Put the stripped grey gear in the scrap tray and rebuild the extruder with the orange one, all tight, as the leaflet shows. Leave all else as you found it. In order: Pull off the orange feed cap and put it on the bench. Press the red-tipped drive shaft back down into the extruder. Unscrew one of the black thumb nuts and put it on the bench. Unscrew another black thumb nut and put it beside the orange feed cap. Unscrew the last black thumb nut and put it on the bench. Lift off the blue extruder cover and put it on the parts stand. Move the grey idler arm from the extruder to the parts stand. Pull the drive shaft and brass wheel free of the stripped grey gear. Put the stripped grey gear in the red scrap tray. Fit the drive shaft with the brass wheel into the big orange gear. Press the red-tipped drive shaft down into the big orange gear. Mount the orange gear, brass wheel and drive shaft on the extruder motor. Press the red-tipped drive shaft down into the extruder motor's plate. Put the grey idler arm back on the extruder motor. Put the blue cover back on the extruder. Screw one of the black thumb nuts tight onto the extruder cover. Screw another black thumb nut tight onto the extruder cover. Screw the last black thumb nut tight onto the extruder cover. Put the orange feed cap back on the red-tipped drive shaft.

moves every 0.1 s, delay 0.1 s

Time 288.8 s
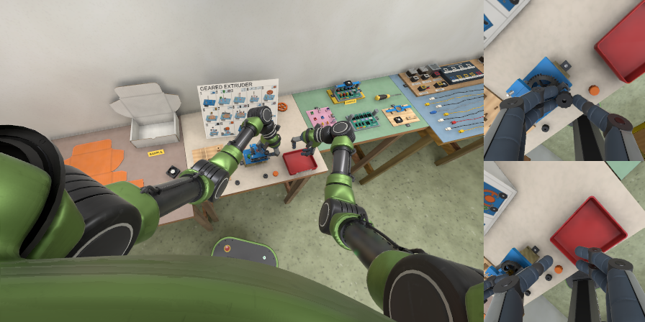C564 R567710363481598510588521457033t500474646i512524647m488524647e567646268 L529714362498600503568504427021t500520644i512482645m488481646e474639300 E513563

L498498498499570500500
L498498498499570500500
L498498498499570500500t500498500
L498497498499571500500
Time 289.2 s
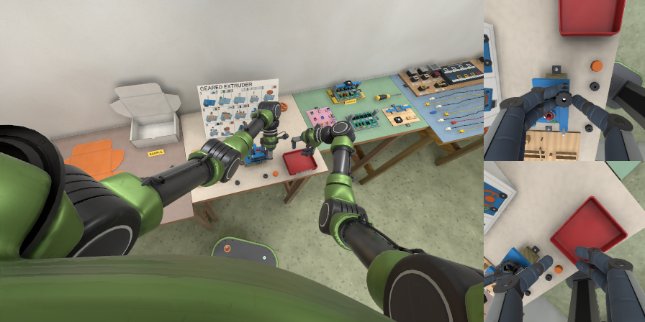C564 R567710363481598510588521457033t500474646i512524647m488524647e567646268 L528714362500600503506503400021t500520644i512482645m488481646e482630308 E513563

L498497498500571500500t500498500
L498497498500571501500
L498498498500570501500
L498498498500570501500
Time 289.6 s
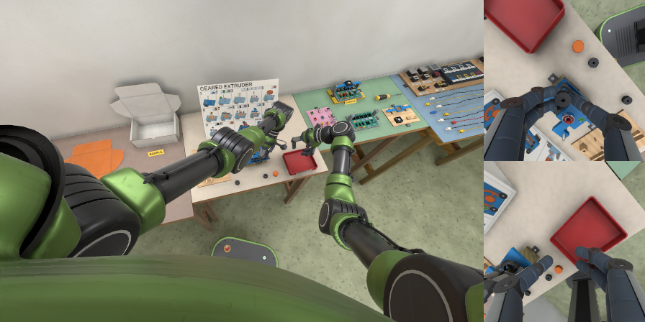C564 R567710363481598510588521457033t500474646i512524647m488524647e567646268 L528714362503600502425503434020t500519644i512482645m488481646e491622310 E513563

L497498499500570501500
L497498499500571501500
L498498499500571501500
L498499499501571501500
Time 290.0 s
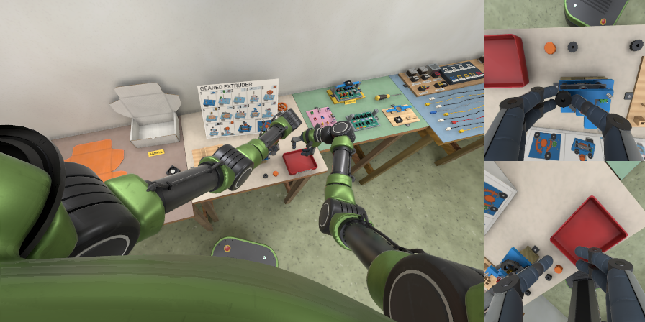C564 R567710363481598510588521457033t500474646i512524647m488524647e567646269 L528714362503600499400503508020t500519644i512482645m488481646e488633299 E513563

L499499499501570500500t500499500
L499499499501570500500
L499499499501570500500
L499499499501571501500t500500499
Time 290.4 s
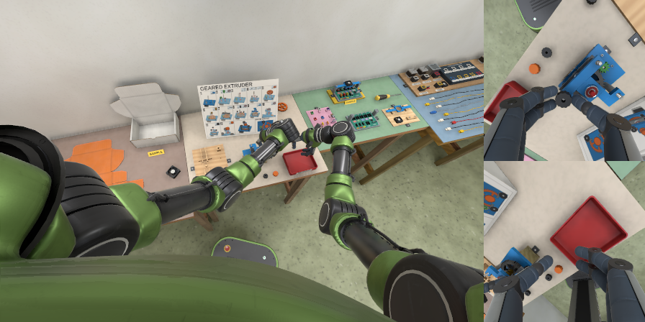C564 R567710363481598510588521457033t500474646i512524647m488524647e567646269 L528714362502600497437504577021t500519644i512482645m488481646e480643288 E513563

L500499500501571500500
L500499500501570500500t500499499
L500500500501569500500
L500500500501563499500t500504501i500502501m500502500
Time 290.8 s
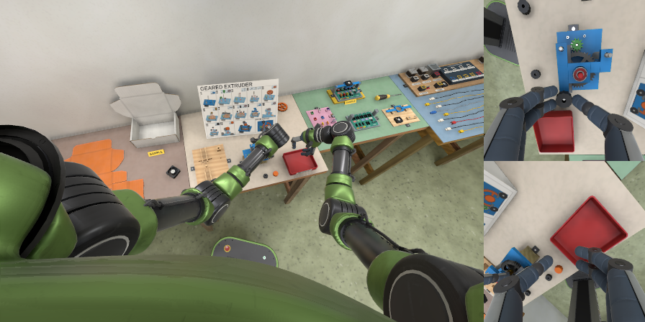C564 R567710363481598510588521457033t500474646i512524647m488524647e567646269 L529714362499600496512504599021t500520644i512482645m488481646e471649281 E513563

L499499500502545499500t500499500i500501500m500503499
L499499500501525499500t500487496i500510497m500512496
Lt500473488i500520492m500521492
L499499499500503500500t500473486i500521490m500522490
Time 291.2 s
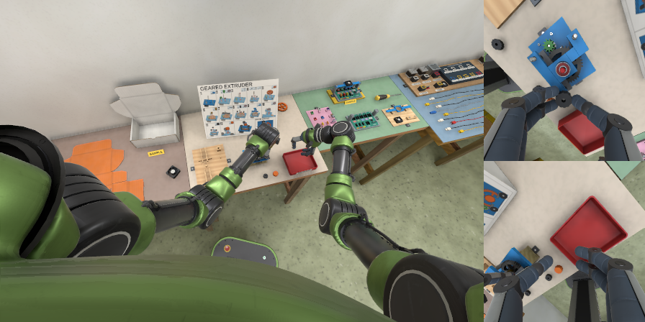C564 R567710363481598510588521457033t500474646i512524647m488524647e567646269 L529714362499600498549503587015t500517643i512485645m488485645e468650280 E513563

L499499499t500481491i500515494m500516493
Lt500482492i500515494m500517493
Lt500483493i500514495m500516494
hold
L498499499500487500500t500483493m500515494
L498499499500466500500t500484493i500513495
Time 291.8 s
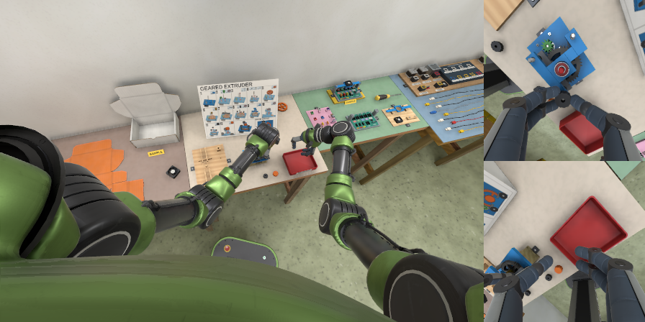C564 R567710363481598510588521457033t500474646i512524647m488524647e567646269 L529714362499600498550503587014t500517643i512485645m488485645e468650280 E513563

L498499499500447500500t500484494i500512496m500514495
L498499499501436500500t500485494
L498499499501431500500t500484493i500512495
L498499499501429500500t500485494i500511496
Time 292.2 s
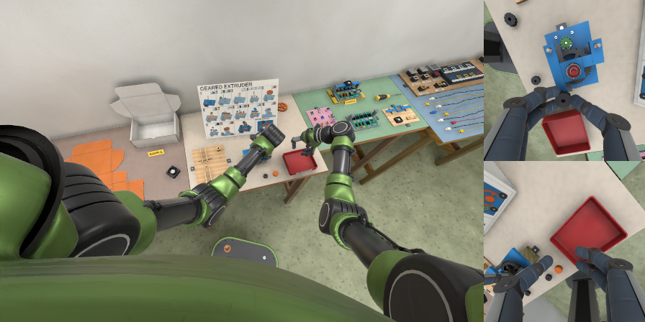C564 R567711363481598510588521457033t500474646i512524647m488524647e567646269 L528714362500600496495504600014t500517643i512486645m488485645e473648282 E513563

L498499499501429501500t500483493i500512495
L498499500501429501500t500486495i500510496m500512495
L498499499500429501500t500487495
L498499499500430501500
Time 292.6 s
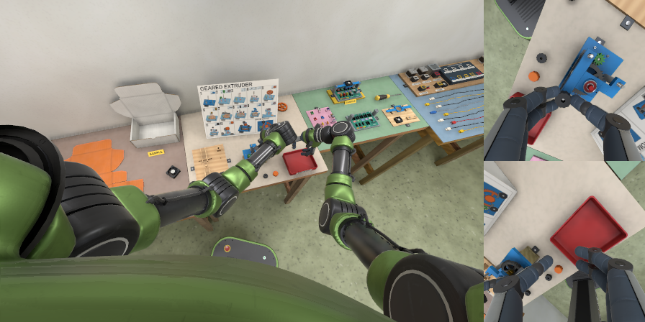C564 R567710363481598510588521457033t500474646i512524647m488524647e567646269 L528714362502600498431503573014t500517643i512485645m488485646e480643288 E513563

L498499499500430500500t500485494i500512495m500514494
L498499499500430500500t500483493i500514495m500515494
L498499499500429500500t500481491i500516494m500517493
L498499498499429500500
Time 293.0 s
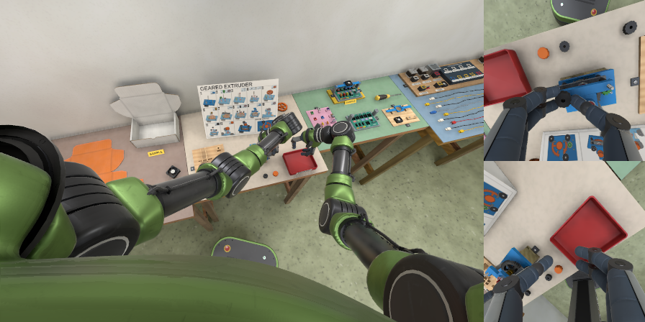C564 R567711363481598510588521457033t500474646i512524647m488524647e567646269 L528714362503600501400503491014t500517643i512485645m488485645e490629303 E513563

L498499498499429500500
L498499498499429500500
L499499498499429500500
L499499498500429499500
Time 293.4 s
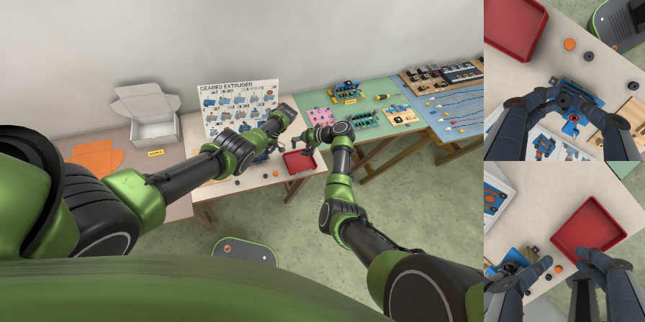C564 R567710363481598510588521457033t500474646i512524647m488524647e567646269 L528714362501600503437503423014t500516643i512485645m488485645e491620312 E513563

L499499498500429499500
L499499498500429498500
L499499498500429498500
L499499499500428498500
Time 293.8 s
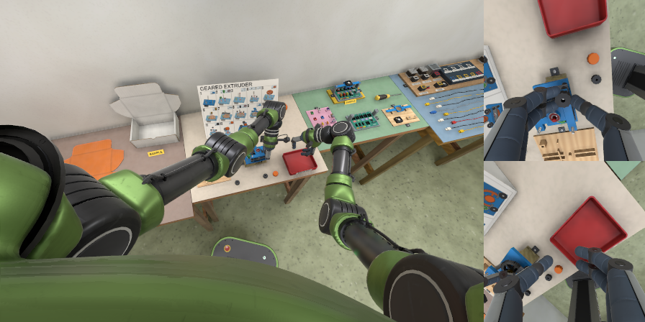C564 R567710363481598510588521457033t500474646i512524647m488524647e567646268 L529714362498600504501504400014t500516643i512485645m488485645e484627309 E513563

L499499499500428498500
L499499499500428498500
L499499499500429498500
L499499500501429498500
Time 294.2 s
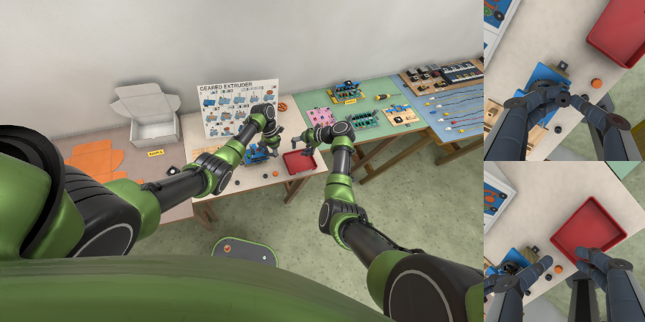C564 R567710363481598510588521457033t500474646i512524647m488524647e567646268 L529714362496600502580504440014t500517643i512486645m488486645e472642297 E513563

L499499500501429498500
L499500500502428499500
L499500500502429499500
L498500500502430499500
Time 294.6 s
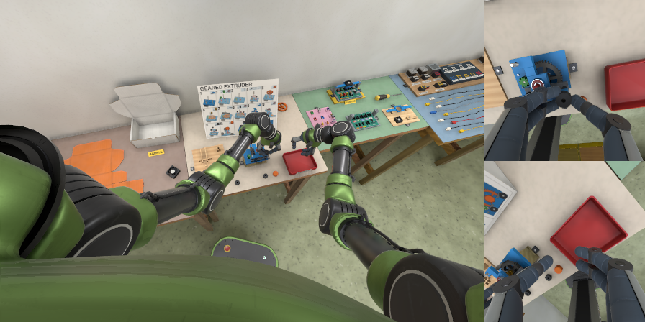C564 R567710363481598510588521457033t500474646i512524647m488524647e567646269 L529714362495600499599505516014t500517643i512486645m488486645e467648286 E513563

L499499500502441498500
L499497500502461498500
L499496500502480498500
Lt500481492i500513494m500515493
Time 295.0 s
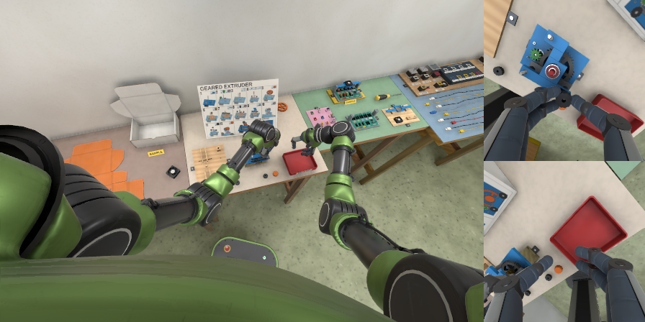C564 R567710363481598510588521457033t500474646i512524647m488524647e567646269 L529714362498600497572504569014t500517643i512486645m488486645e467650281 E513563

Lt500487496i500509496m500511496
hold
hold
Lm500511496
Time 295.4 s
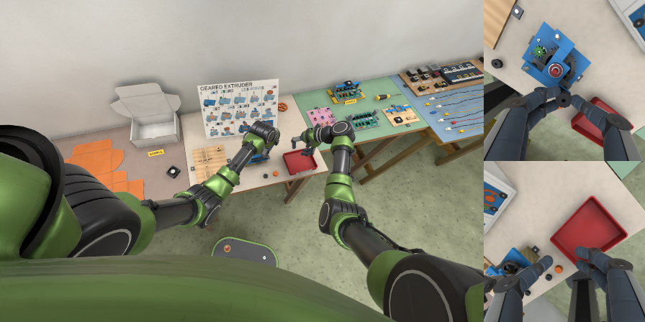C564 R567710363481598510588521457033t500474646i512524647m488524647e567646269 L529713362498600498569503572015t500517644i512486645m488486645e467650280 E513563

hold
Lt500488496i500508497m500510496
Lt500489496
hold
Lt500490497i500507498m500508497
L499495499t500492497i500505498m500507497
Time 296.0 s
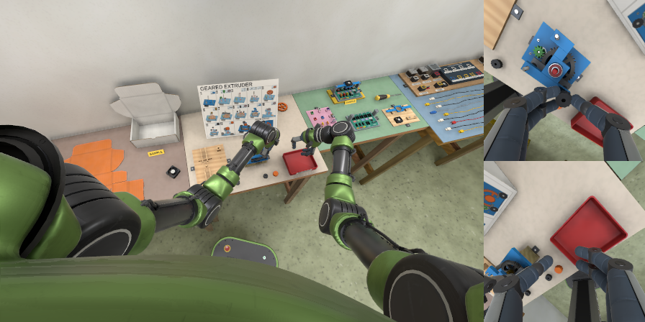C564 R567710363481598510588521457033t500474646i512524647m488524647e567646269 L529713362499600498569502572015t500517644i512485646m488485646e467650280 E513563

L499490498t500493498m500506498
L494484493500502500500t500494498i500504498
L487482484500505500500t500495498m500505498
L476486470500510500500t500495499i500504499
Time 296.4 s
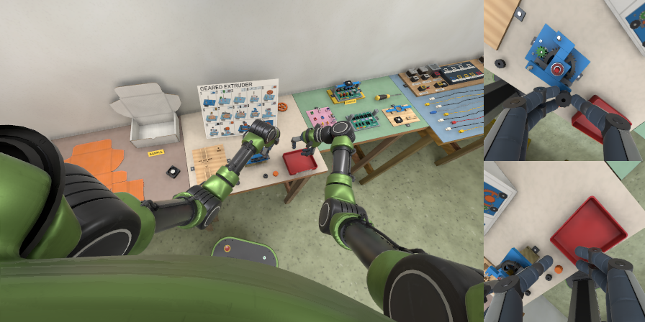C564 R567711363481598510588521457033t500474646i512524647m488524647e567646269 L528710361499600498570502571016t500518644i512485646m488485646e466651280 E513563

L465492457500514500500i500503499
L457499448500516500500t500494498i500504499
L455504445500517500500t500493498m500506498
L462521454500517500500t500492497i500506498m500507498
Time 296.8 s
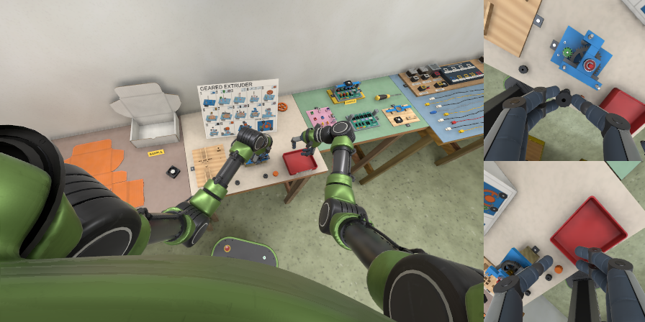C564 R567710363481598510588521457033t500474646i512524647m488524647e567646269 L515708346498600499581502558016t500518644i512485646m488485646e454656264 E513563

L473539466500517500500
L485555480500516500500
L492562490500516500500
L497557496500514500500t500497499i500503499m500504498
